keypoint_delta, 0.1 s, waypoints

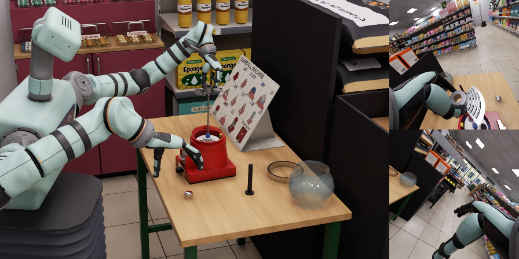R -39 626 1138, 20 97 11, 97 -21 9, 81, tips 13 -10 103, 18 89 104, 3 90 105. L 50 705 1878, -25 92 -30, -76 0 64, 18, tips 13 -17 104, 12 -58 105, 5 -38 52. Base. Camera 1037, 0 42 91, 100 0 0

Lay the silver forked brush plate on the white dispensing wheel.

R500501499501499500500498501t500500500i500500500m500500500 L499539498512501492490502511t501489498i502511497m500500501 B500500500
